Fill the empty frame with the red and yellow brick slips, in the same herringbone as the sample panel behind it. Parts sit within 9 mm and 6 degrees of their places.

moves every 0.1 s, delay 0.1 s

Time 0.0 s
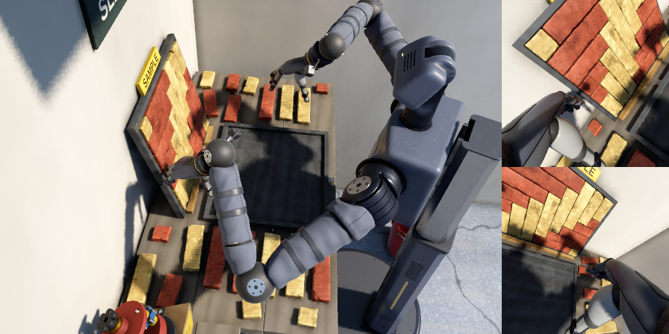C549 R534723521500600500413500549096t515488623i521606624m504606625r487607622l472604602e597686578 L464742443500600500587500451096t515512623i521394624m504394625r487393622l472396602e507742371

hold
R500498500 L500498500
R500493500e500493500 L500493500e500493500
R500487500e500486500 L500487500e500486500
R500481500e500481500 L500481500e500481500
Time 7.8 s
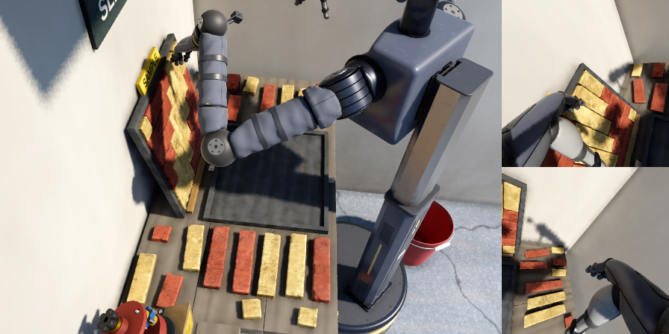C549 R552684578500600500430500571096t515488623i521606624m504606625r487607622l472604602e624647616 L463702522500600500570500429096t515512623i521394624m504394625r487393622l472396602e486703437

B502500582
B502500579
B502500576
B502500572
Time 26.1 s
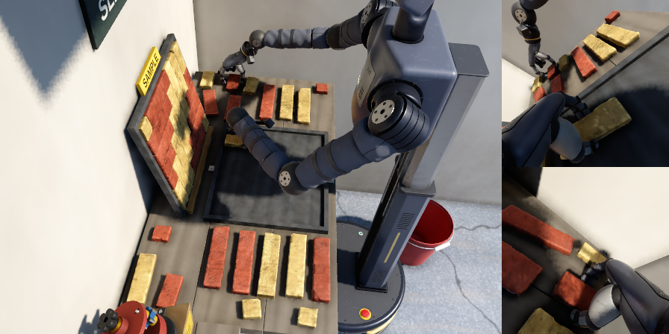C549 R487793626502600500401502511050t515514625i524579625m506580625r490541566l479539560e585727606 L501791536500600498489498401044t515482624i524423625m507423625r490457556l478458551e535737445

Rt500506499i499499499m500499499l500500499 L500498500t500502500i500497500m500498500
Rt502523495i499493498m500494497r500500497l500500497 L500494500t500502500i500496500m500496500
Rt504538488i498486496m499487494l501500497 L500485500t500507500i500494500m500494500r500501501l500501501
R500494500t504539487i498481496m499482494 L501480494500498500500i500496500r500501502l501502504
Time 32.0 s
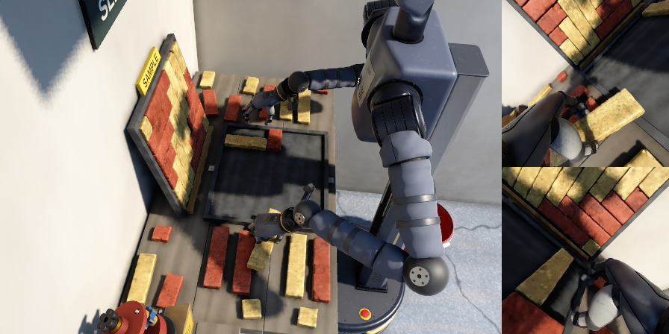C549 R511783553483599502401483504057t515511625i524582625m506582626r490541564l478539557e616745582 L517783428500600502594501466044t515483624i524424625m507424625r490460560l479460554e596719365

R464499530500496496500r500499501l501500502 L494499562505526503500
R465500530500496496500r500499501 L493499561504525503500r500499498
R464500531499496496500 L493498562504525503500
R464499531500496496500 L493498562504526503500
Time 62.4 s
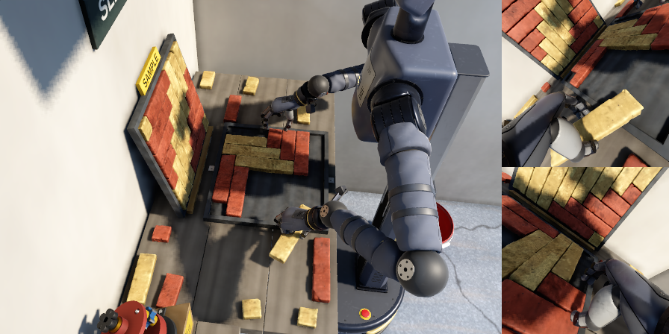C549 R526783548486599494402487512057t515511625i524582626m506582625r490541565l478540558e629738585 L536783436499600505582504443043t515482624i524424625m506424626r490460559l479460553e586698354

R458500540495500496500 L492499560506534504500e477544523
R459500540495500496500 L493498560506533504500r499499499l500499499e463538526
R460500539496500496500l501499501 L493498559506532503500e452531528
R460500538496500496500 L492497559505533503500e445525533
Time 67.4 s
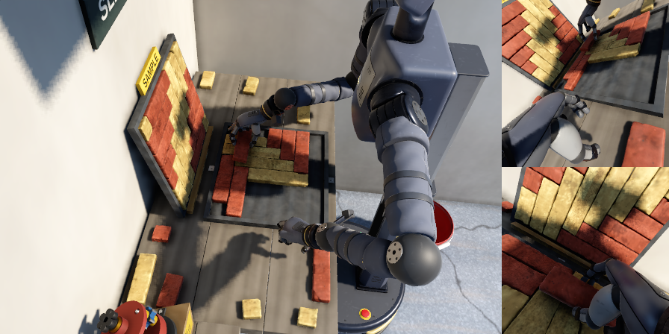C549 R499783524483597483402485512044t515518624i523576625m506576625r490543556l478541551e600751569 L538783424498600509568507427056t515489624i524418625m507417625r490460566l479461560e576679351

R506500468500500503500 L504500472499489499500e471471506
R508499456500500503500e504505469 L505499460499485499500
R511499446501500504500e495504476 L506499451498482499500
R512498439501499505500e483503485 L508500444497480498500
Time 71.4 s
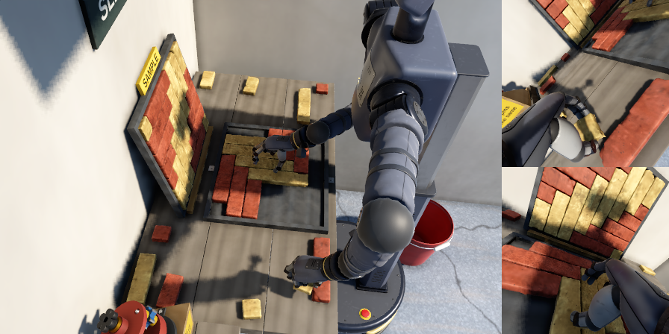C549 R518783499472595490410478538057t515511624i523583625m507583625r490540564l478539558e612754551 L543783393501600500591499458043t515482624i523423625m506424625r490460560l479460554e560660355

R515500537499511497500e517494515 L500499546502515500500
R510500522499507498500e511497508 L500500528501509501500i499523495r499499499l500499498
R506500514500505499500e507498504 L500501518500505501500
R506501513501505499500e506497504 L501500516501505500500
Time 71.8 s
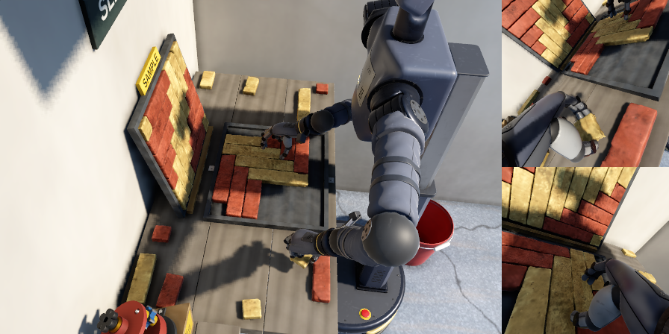C549 R525783515475596492417482553057t515511624i523583625m507583625r490540566l479539559e619752558 L543783413501600501579500439043t515482624i524424625m506424625r490459558l479459552e564668353

R506500513500504499500 L501500516501505500500i497522495r500499499l500499499
R506500514499504499500 L500500517500505500500
R506500514500504499500 L501500517500505500500
R507500515500505499500 L501499517500505501500r500498499
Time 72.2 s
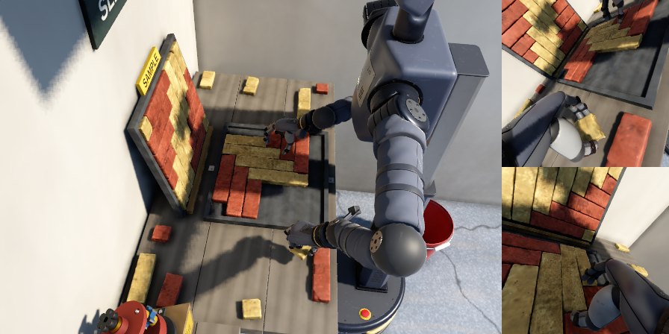C549 R528783522476597494421484559057t515511624i523583625m507583625r490540566l479539559e622750560 L543783421501600501574500433043t515482624i523424625m506424625r490458556l478458551e568674352

R507500516500505499500 L501500519500505501500
R509500517500505499500 L501499524501507501500
R508500518499505498500 L502500524501507500500
R507500519499506498500 L501500523501507500500e510525505
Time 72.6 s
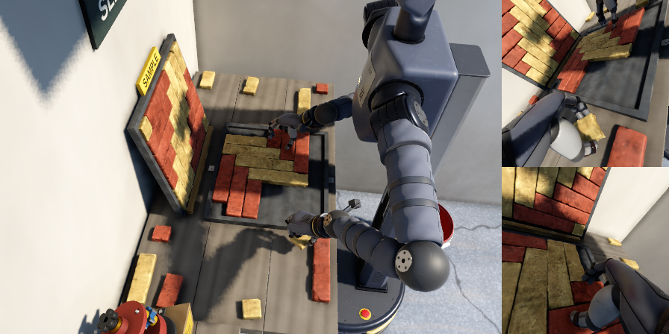C549 R531783529477597495425485565057t515511624i523583625m507583625r490540566l479539559e626749563 L544783430500600502568501427043t515482624i523424625m506424625r490457556l478458551e582685351

R508500518500506498500 L501500523500507500500e510526505
R513499526500508498500 L504500532500509501500
R519500538499512497500e517487517 L506500547501513501500
R523500547498515497500e520484520 L507499560501516501500
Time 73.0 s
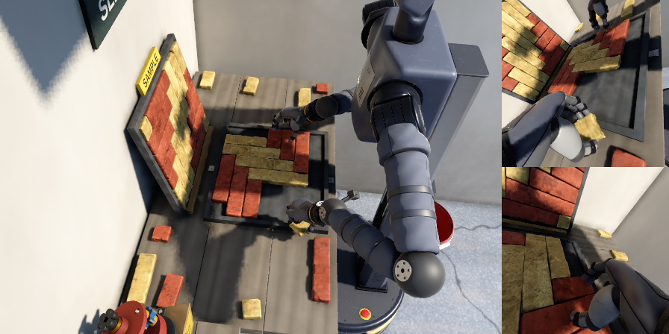C549 R536783539480598497432488573057t515511624i523583625m507583625r490540566l479539559e630746565 L545783443500600502559502419043t515482624i523424625m506424625r490457556l478458551e586698354

R524500552499516496500e522482519 L508498565501517501500
R525501552499516496500e522481517 L510499565501516500500
R526500551499516496500e521480516 L511499563501515500500
R527500550499516496500e520479515 L512499563501515501500
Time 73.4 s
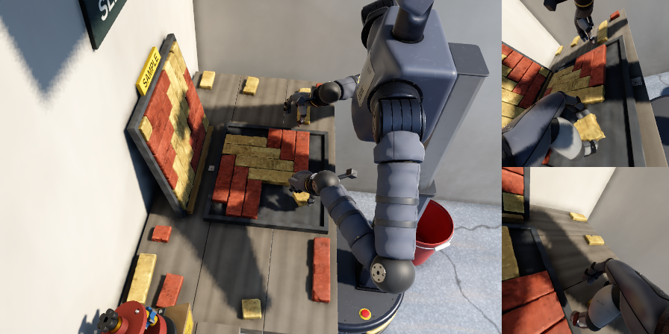C549 R547783561484599498451494587057t515511624i523583625m507583625r490540566l479539559e639739574 L549783470500600504537503407043t515482624i523424625m506424625r490457556l478458551e582724368

R528499550499516496500e519479514 L514499563501514501500
R528500551499516496500e518479512 L515500563501514500500
R528500551499516496500e517480509 L516499563501513500500
R528500550499516495500e515481507 L517499562501513500500
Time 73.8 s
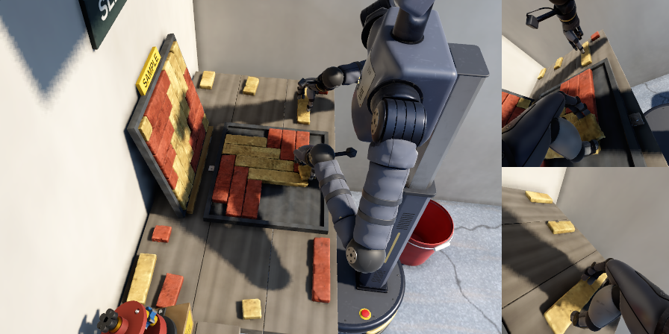C549 R557783580489599499470498595057t515511624i523583625m507583625r490540566l479539559e648729580 L554783494500600504519504402043t515482624i523424625m506424625r490457556l478458551e576744391

R529500549499516495500e513482506 L519499561501512501500
R529500549499516496500e512483505 L520499561502511501500
R529500549499516496500e510486503 L521499561502511500500e486508559
R527500544499514496500e507490502 L520499555501510500500e487503553
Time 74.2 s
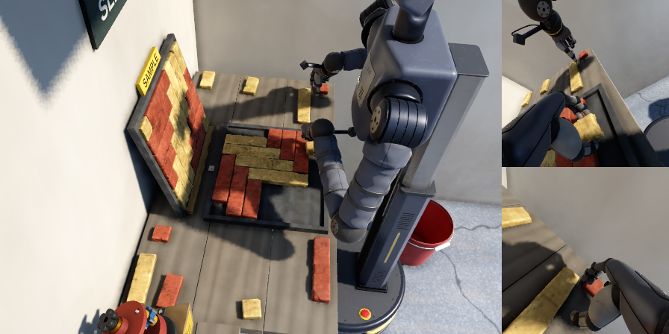C549 R571783605496600498496501600057t515511624i523583625m507583625r490540566l479539559e654721583 L563783524500600506499506400043t515482624i523424625m506424625r490457556l478458551e570753418

R521500535500511497500e504493502 L516498544501507500500
R514500522500507498500 L511498527501504500500
R506499509 L505499511
hold
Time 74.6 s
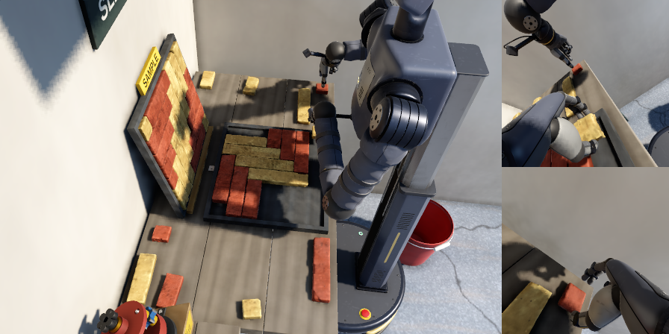C549 R579783618499600497511503599057t515511624i523583625m507583625r490540566l479539559e656717584 L569782541500600506489506401043t515482624i523424625m506424625r490457556l478458551e567753436

hold
R500500499
R500500500500501500500
R500502500 L500500500
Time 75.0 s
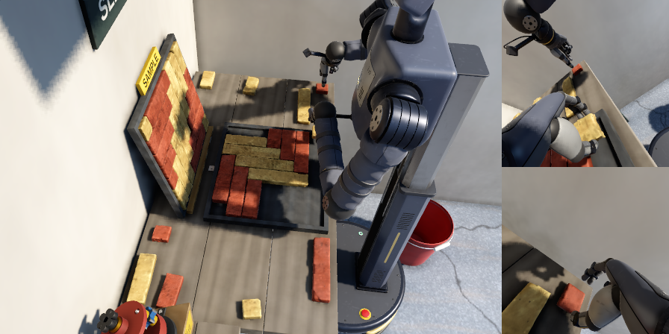C549 R580783618499600498511502599057t515511624i523583625m507583625r490540566l479539559e656717584 L569782541500600506489506401043t515482624i523424625m506424625r490457556l478458551e567753437

R500511499 L499505499
R500520499 L499510498
R500520500 L500510499
R501516500 L500506500
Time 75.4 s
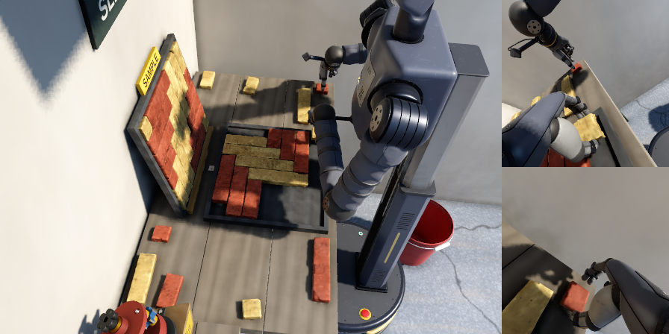C549 R580788618499600498511502599057t515511624i523583625m507583625r490540566l479539559e655719583 L569785541500600506489506401043t515482624i523424625m506424625r490457556l478458551e567753436

R500511501e497503501 L498503500
R500508500 L497503500
R500504500 L498508501
R500502499 L499512502
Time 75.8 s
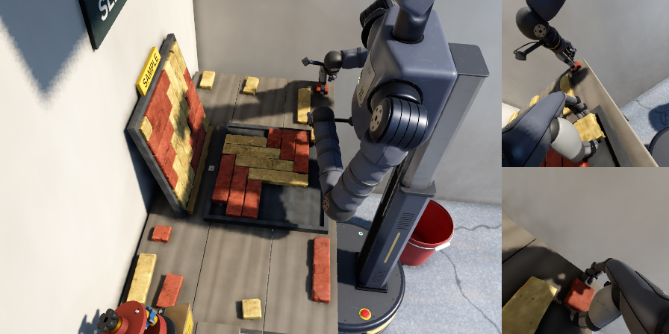C549 R580793618499600498511502599057t515511624i523583625m507583625r490540566l479539559e654721582 L568787541500600506489506401043t515482624i523424625m506424625r490457556l478458551e567753436

L500509501
hold
hold
Rt500504500i501496500m500496500 Lt502468491i499517497m499516496
Rt500512500i501488500m500488500 Lt501489498i500506499m500506499
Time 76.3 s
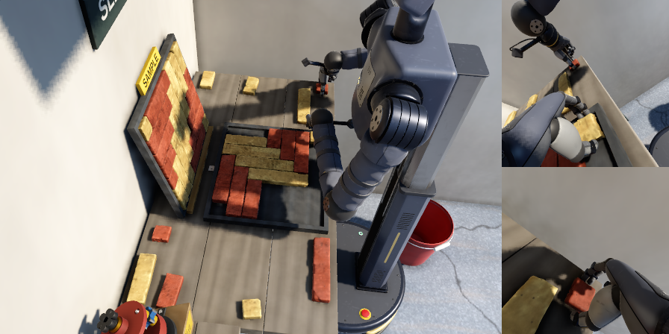C549 R580793618499600498511502599057t515511624i523583625m507583625r490540566l479539559e654721582 L568790541500600507489507401043t515482624i523424625m506424625r490457556l478458551e568753436

Rt500512500 L500498500t500501500i500499500m500499500
Rt500501500i499500500m500499500 L500496500t500502500i500498500m500498500
Rt501515497i499496499m499496498r500500498l500500499 L500488500t500502500i500496500m500497500
R500498500t503531492i498488497m499489496r500500497l500500498 L499481498t500503500i500496500m500496500
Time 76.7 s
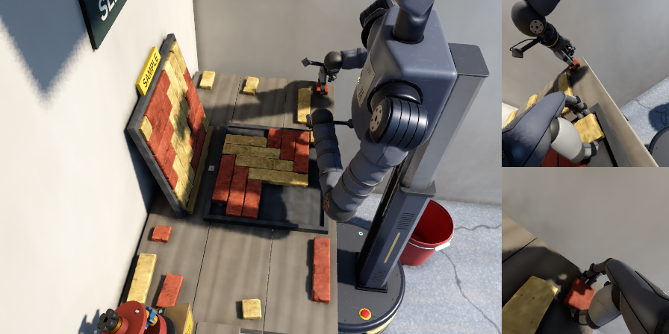C549 R580793618499600498511502599046t515515625i524576626m507576626r490540566l479539559e654721582 L568790541500600506489506401047t514485624i524423625m506423626r490457556l478458551e567753436

R500487500t504541487i498481496m499482494l501500497 L492483486500497499500t500507500i500494500m500495500r500502504l500502503
R499475499500499499500t503538488i498480496r500500497 L484490472500494499500t500504500i500498500m500497500l500501503
R492474491500494499500t503540486i498477494m500478493r500500497l501501497e501490510 L478496457500490498500r500502507l501502506
R482480482499489499500e496493514 L474498447500487498500t501499500l501501503
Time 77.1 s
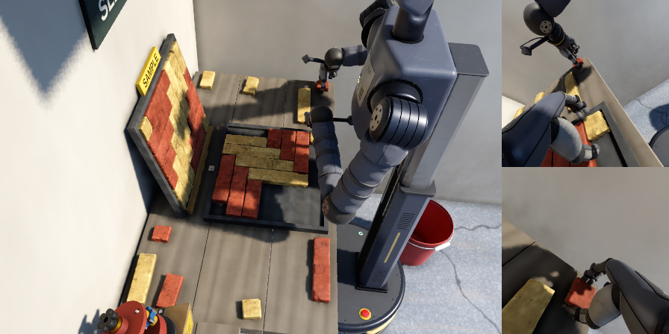C549 R580788618500600497511503599044t515518624i523577625m506577625r490540563l479539557e655720583 L565783536501600507493507400058t514490625i524417625m506417626r490458558l478459553e566753431

R474489473497483498500r500500497l500500498e489498516 L474500442501485498500r500500502
R468496468497479497500i498478495m499479493r500500497l500500498e483503518 L476501442501484498500r500500502l500500502
R466500466497478497500e479506519 L480501441500484498500r500500502
R466500466497477498500e475507519 L482500440500483497500
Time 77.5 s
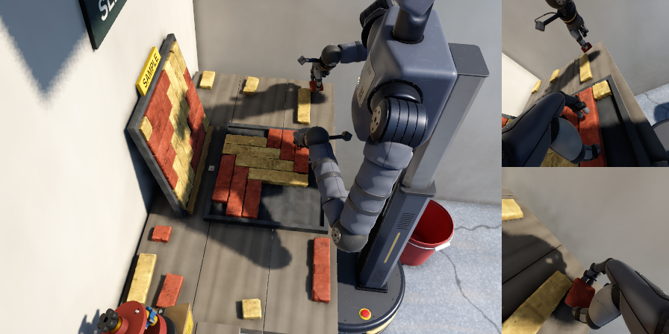C549 R571783609503600495492505600044t515518624i524576625m507576625r490540560l479540554e651719589 L555783515502600508512508401057t515489624i524418625m506417626r490459562l479460556e571750407

R466499465496477498500r500501498l500501498e473508518 L485500439500482497500r500500502l500500502
R466499464496477498500e470510516 L488500438500482497500
R466500465496477498500e467511513 L492501438500481498500r500501501
R466500466496478497500r499501499l500501499 L495501438500479498500r500501501l501501501
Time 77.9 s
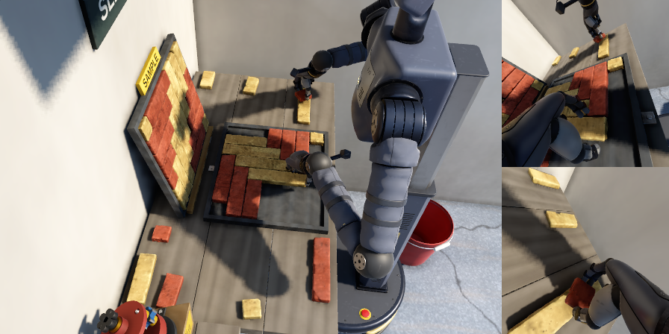C549 R555783592509599493455511589044t515518624i524576625m507577625r491541557l479541552e639723597 L547782485505599510541507409057t515489624i524418625m506417626r490459565l478460559e580738382

R466500466496478497500 L498501437500479497500
R466500465496477498500 L500501437501478497500
R466499465497478498500r500502499 L503501439501478497500
R468499467497479498500 L506501440500478497500e517442473
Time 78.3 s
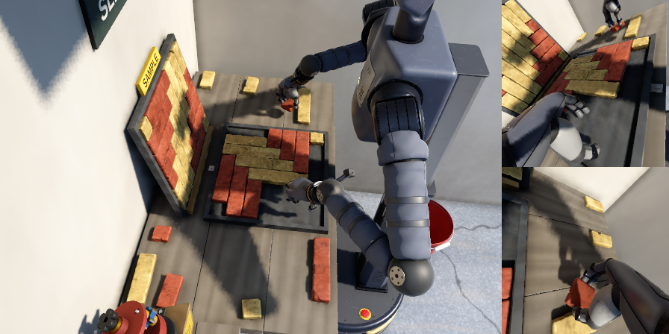C549 R541783577517598492429517568044t515518624i524576625m507577625r490541556l478542551e623729600 L546783458505599513567506426057t515489624i524418625m506417626r490460566l479461560e592717363

R471499470496481499500 L508501446500479497500e509446479
R474499474497483499500 L509501454500481497500e508455486
R477499477497485499500 L509502459499482497500e506463491
R484498483498489499500 L508503470498487497500e478468491
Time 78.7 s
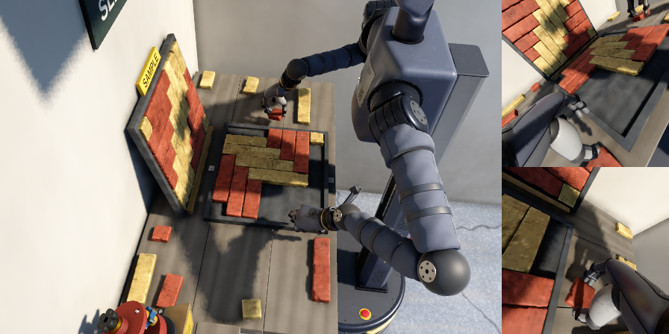C549 R528783564522597494413522544044t515518624i524576625m507577625r490543556l478542551e609735598 L549782436506599516586503450057t515489624i524418625m506417626r490460566l479461560e598694354

R490499490499493499500 L505502480499491499500e450471492
R493500493499496500500 L502500485500493500500e449476496
R493500494499496500500 L502499487501494500500e463481499
R494499494499496500500 L504499489500495499500e472486501
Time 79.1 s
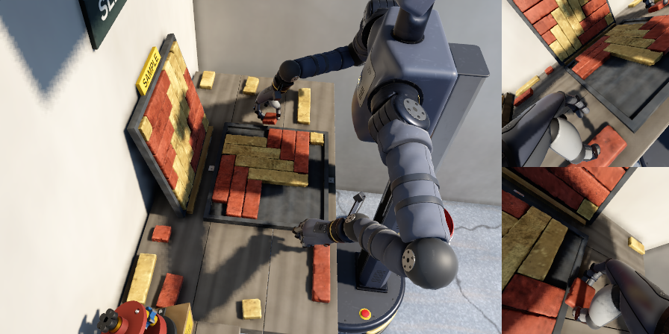C549 R523782558524597495409524533044t515518624i524576625m507577625r490543556l478542551e602737596 L552783426505599516593501463057t515489624i524418625m506417626r490460566l479461560e583681351

R495498493499496500500 L505499489500495499500
R494498493499496500500 L504500488500494499500
R493499493499495499500 L503501487500494499500
R493500493499495499500 L503501487500494499500e489494501
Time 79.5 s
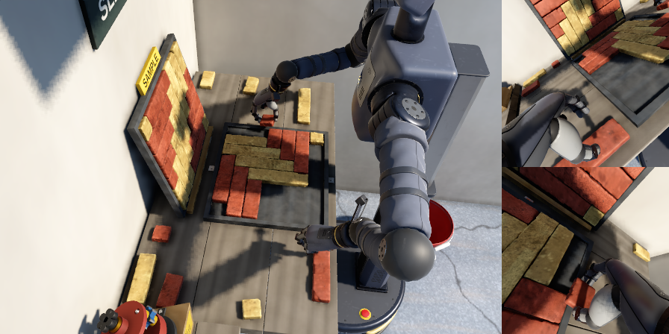C549 R521782556524597495407525527044t515518624i524576625m507577625r490543556l478542551e599738595 L553783422505598517595500469057t515489624i524418625m506417626r490460566l479461560e572676351

R493500493500496499500 L504500487500494499500e492494501
R490498489499493500500e494502497 L507499481500492499500e491491502
R485498484498490499500e481503495 L509499474500488499500e491489502
R488499487499492499500 L507500479500490499500e496493502
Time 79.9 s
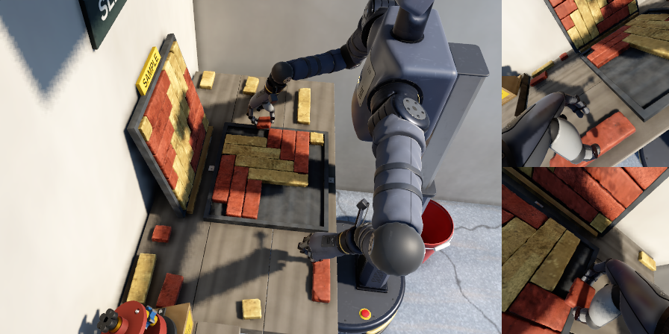C549 R517782552526597496405526518044t515518624i524576625m507577625r490543556l478542551e595739593 L555783414505598518598499480057t515489624i524418625m506417626r490460566l479461560e567673352

R494499495
L501500499
hold
hold
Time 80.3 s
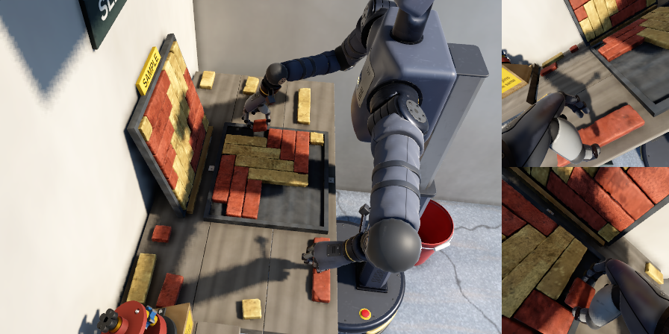C549 R513782548527596497404527511044t515518624i524576625m507577625r490543556l478542551e590740593 L557783409504598519599498489057t515489624i524418625m506417626r490460566l479461560e566671353

hold
R500505500 L500510499
R500511500 L500518499
R501510499 L501519500
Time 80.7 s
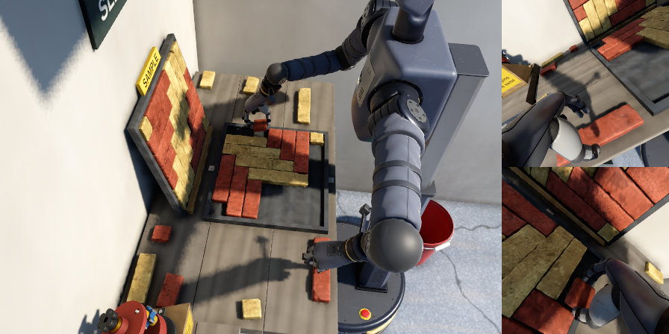C549 R513782549527596497404527511044t515518624i524576625m507577625r490543556l478542551e591740592 L557784409504598518599498489057t515489624i524418625m506417626r490460566l479461560e568672352

R501506499 L501516500
R500503499 L500513500
R499503498 L499509500
R499507498 L499506500
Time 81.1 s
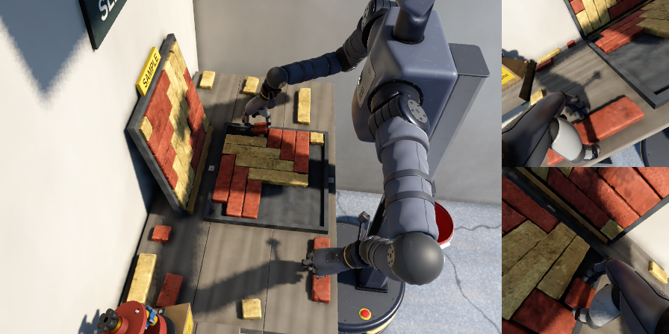C549 R514786548527596497404527511044t515518624i524576625m507577625r490543556l478542551e591740592 L557791409504598519599498489057t515489624i524418625m506417626r490460566l479461560e578679351

R500511499 L500504500
R503509499 L500503500
R504504500
R502501500
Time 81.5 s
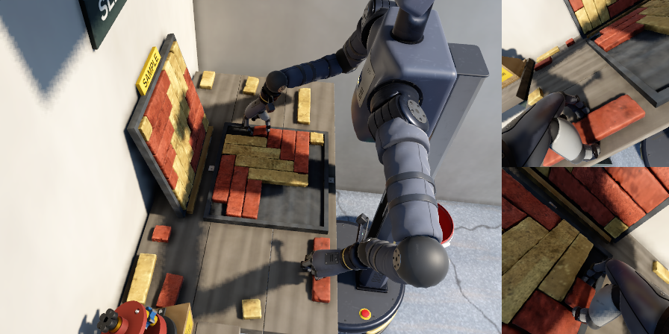C549 R514789548527596497404527511044t515518624i524576625m507577625r490543556l478542551e592741591 L557793409504598518599498489057t515489624i524418625m506417626r490460566l479461560e581681351

hold
hold
hold
Rt502522495i499489498m499489497 Lt500492500i500508500m500509500
R500498500t501500500i500499500m500499500 Lt500488500i500512500m500512500
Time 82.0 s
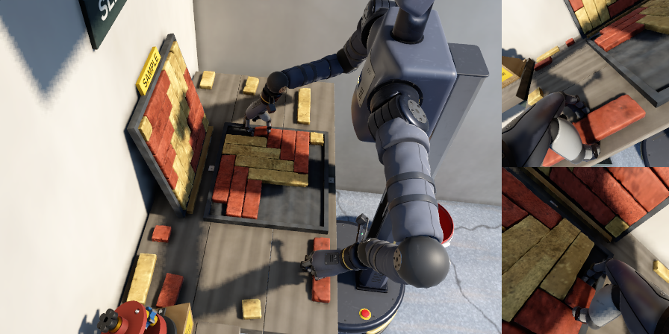C549 R514790547527596497404527511044t515518624i524576625m507577625r490543556l478542551e593741591 L557794409504598518599498489056t515489625i524418625m506417626r490460566l479461560e581681351

R500497500t500499500i500502500m500501500 Lt500488500i500512500m500512500
R500495500t500498500i500503500m500503500 Lt500494499i500502499m500502498r500500499
R501488500t500498500i500504500m500504500 Lt502478495i499508498m500509496r500500497l500500498
R502482502t500492500i500506500m500507500r500499502l500499501 L502498500t503463489i498515496m499515494
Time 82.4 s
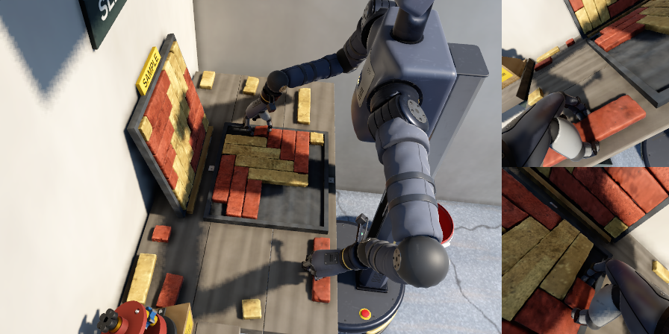C549 R514788547527596497404527511049t515515625i524579625m506579625r490543556l478542551e592741591 L557794409504598518599498489046t515485625i524424626m506423626r490460566l479461560e581681351

R508485507500500501500t500494500i500504500m500504500r500497503l500498505 L501487501501500500500t504461487i498519496m499519494r500500497l501500497
R515493514500500502500t500497500i500501500m500501500r500499505l500499504 L498475503t504460486i498523495m499522493r500500497l501499497
R522498522500500503500t500501500r500499503l501498504 L488473512t504460486r500500497e475481502
R527500527500500504500r500501505l501499505 L477477523r500500497l500500498
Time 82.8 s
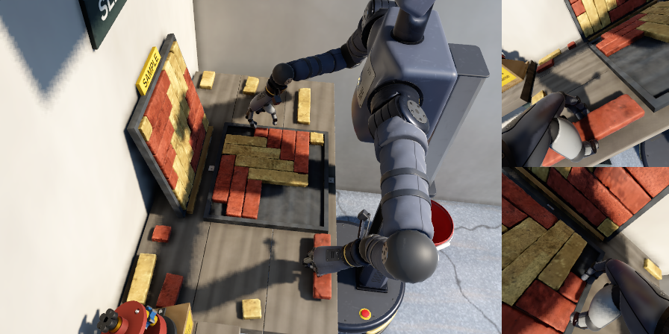C549 R519783551524597497404525511059t515509625i524583625m506583625r490541560l478540555e596738595 L557787410504598519599498489044t515482624i524424625m506424625r490460562l479461556e574676351

R530500529501500505500r500499505 L468486534499500500500r500500497l500500498e517516498
R531500528501500505500t500501500r500499505 L463495542e538543499
R530499527501500504500 L462498548r500499497l500499498e539565507
R530500527500500504500 L464498552501500501500e525575518
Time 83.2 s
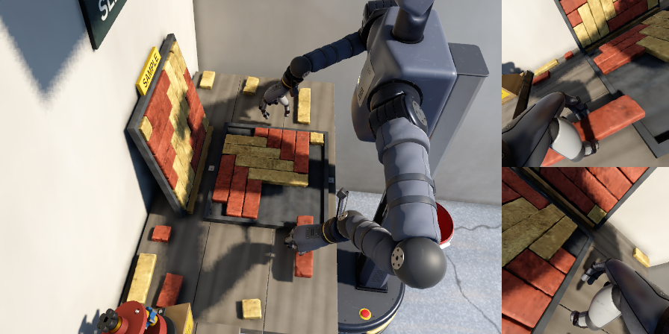C549 R529783562518598498402518511057t515511625i524583625m506583625r490540565l479539559e612727606 L544783422505598518599497490043t515483625i524424626m506424625r490460559l479460554e580683351

R529501528500499504500 L469498555e511578529
R529501529501499504500 L474499558r499499499l500499498e500576537
R529500529501500505500 L482498560500501500500
R530500527500500505500 L491498561
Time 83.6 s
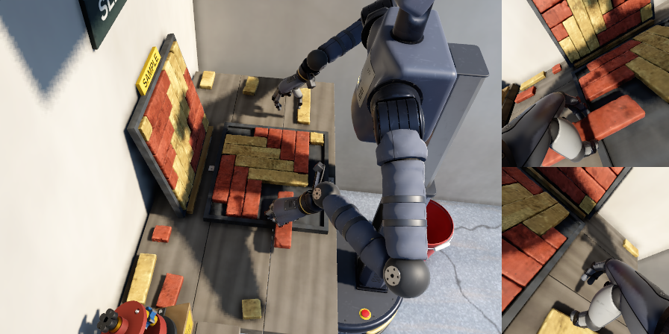C549 R542783574512599499401512511057t515511625i524583625m506583625r490540566l479539559e625707615 L531783446504598519599498490043t515483625i524424626m506424625r490459557l479459552e587716362

R531501526500500504500e536470494 L502498561r500498499l500499499
R531501527501500504500e546486479 L511498560
R526501524501500503500e551504466 L521498558
R520500518501500503500e544514461 L529499554
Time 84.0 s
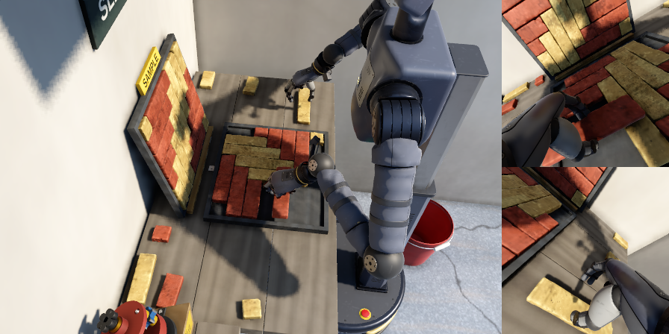C549 R555783587504600499401504511057t515511625i524583625m506583625r490540566l479539559e641695613 L531783475504598518599498489043t515482625i524424626m506424625r490457556l478458551e585741385

R511500509e526511474 L537499550
Re509505490 L541499546
L545499542
L546499538e525505532
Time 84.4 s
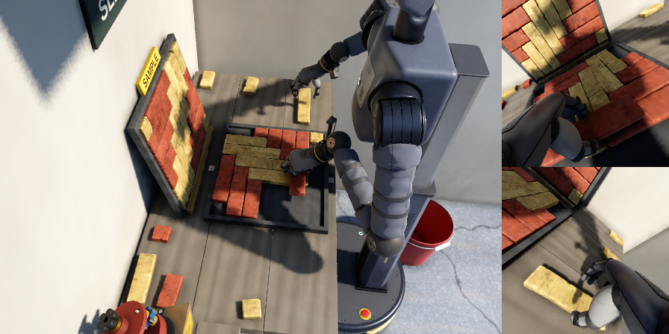C549 R559783591502600500401502511057t515511625i524583625m506583625r490540566l479539559e653698602 L547783496504598519599498489043t515483625i524424626m506424625r490457556l478458551e593751406

L541499530
L531499521
L517500510501501499500
L505499503
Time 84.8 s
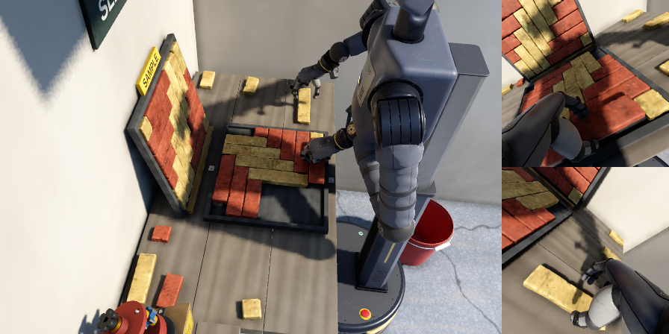C549 R559783591502600500401502511057t515511625i524583625m506583625r490540566l479539559e653698602 L562783507504598518599498489043t515483625i524424626m506424625r490457556l478458551e603752418

hold
hold
hold
hold
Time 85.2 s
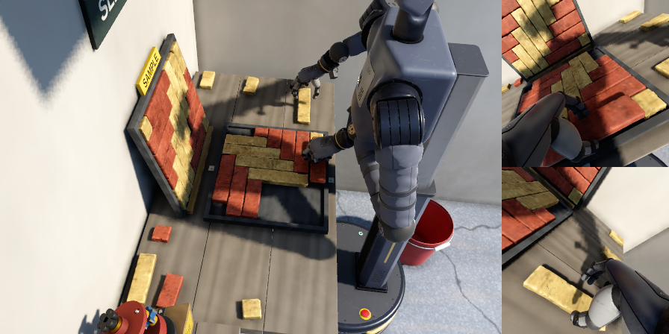C549 R559783591502600500401502511057t515511625i524583625m506583625r490540566l479539559e653698602 L563783508505598519599497488043t515483625i524424626m506424625r490457556l478458551e603752418

R500508500e501509495 L500506499
R500516500e501517490 L500512499
R500517500e500517491 L500511499499499500500
R500515500 L500506500
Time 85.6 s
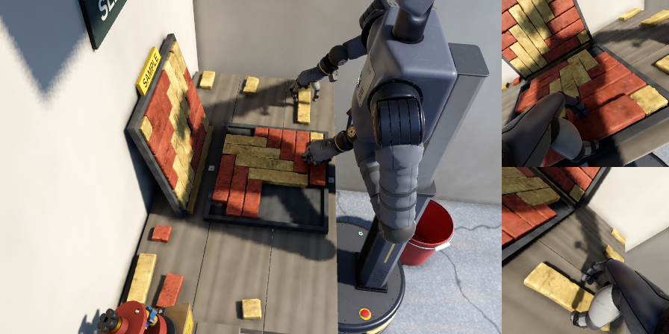C549 R559787591502600500401502511057t515511625i524583625m506583625r490540566l479539559e653702600 L563786508505598519599497488043t515483625i524424626m506424625r490457556l478458551e603752417

R500513500 L499502502500500500500
R500510500 L498500504501500501500
R500507500 L499502503501500505500
R500504500 L501503502501500509500
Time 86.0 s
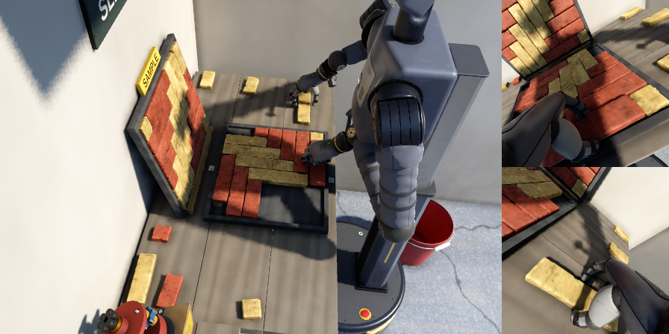C549 R559792591502600500401502511057t515511625i524583625m506583625r490540566l479539559e652706598 L563787509503598519599499489043t515483625i524425626m506425625r490457556l478458551e603753418

R500502500 L503503500501501511500
R500501500 L503501500502501511500t504458485m500519494
L501500500501500507500
hold
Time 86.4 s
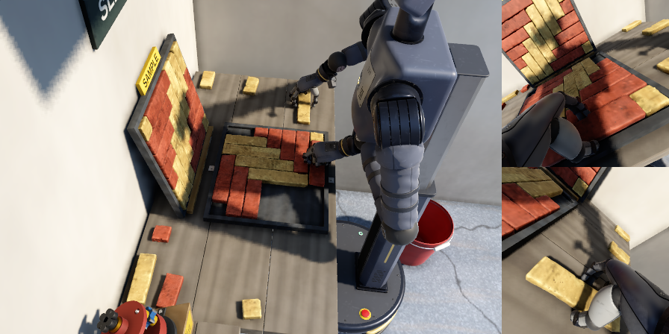C549 R559793591502600500401502511057t515511625i524583625m506583625r490540566l479539559e652707598 L563788509488597521598515489043t515483625i524425626m507425625r490457556l478458551e604752416

hold
hold
Rt500508500i500492500m500492500 L500500500t501478495i499511498m499511497
Rt500512500i500488500m500488500 Lt500501500i500501500m500501500
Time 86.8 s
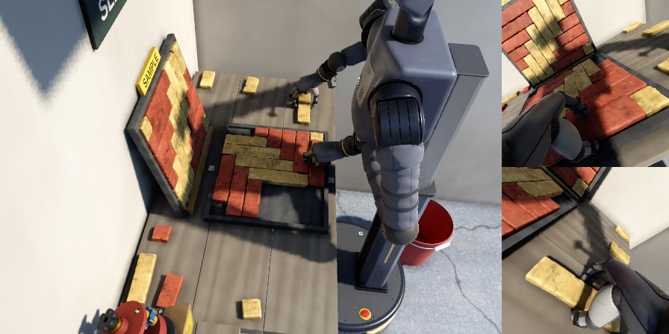C549 R559793591502600500401502511057t515511625i524583625m506583625r490540566l479539559e652707598 L563788509487597521598515489043t515483625i524425626m507424625r490457556l478458551e605752416

Ri500488500m500488500 L500498500t500502500i500499500m500499500
Rt500505499i500498500m500498499 L500496499t500502500i500497500m500497500
Rt502523495i499492498m499492497r500501498l500501498 L500488500t500502500i500496500m500496500e498500500
R501498500t503538488i498486496m499486494r500500497l501500497 L499482498t500507500i500492500m500492500r500501502l500501501
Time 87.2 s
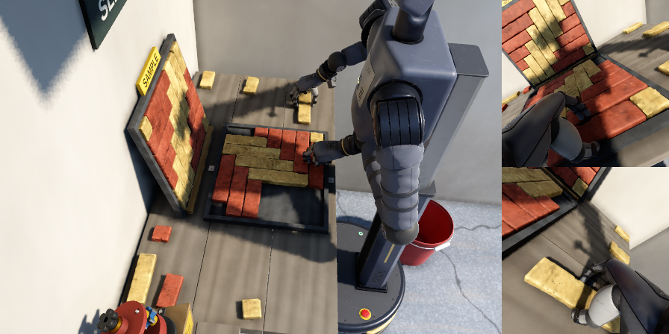C549 R559793591502600500401502511047t515515625i524576626m507576626r490540566l479539559e652707598 L563787509487597520598515489048t515486624i524423626m507423625r490457556l478458551e605752416

R500487500t504540487i498482496m499482494 L489487489t500505500i500495500m500496500r500501504l501502505
R498475498500499500500t504541486i498477495m499478493r500500497l501500498 L478496477499501499500t500502500l500502504
R495473487501495499500r500500497l500500498 L466500465498501498500t500499500r500502506l501502504
R491478475501490498500t503540486l500500498 L459500457498501498500t500498500i499501500r500500504l500501504e473493464
